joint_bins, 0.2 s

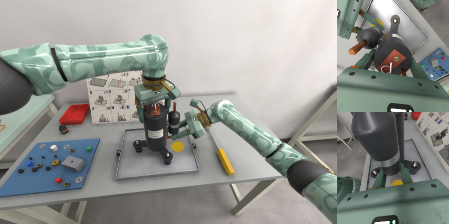R joints 56 32 -44 85 124 -80 139, 560 -72 107, 1 87 -50, 100 0 2, 35. L joints 116 5 -99 71 137 -108 124, 560 -1 217, 4 5 -100, -42 91 3, 89. Torso joints 242. Base. Head -6 39. Camera 196 -10 526, 77 -9 -64, -11 -99 0

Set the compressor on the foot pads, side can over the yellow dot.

127 127 128 126 129 128 126 75 127 128 128 128 127 129 128 184 128 128 128 128 128 128
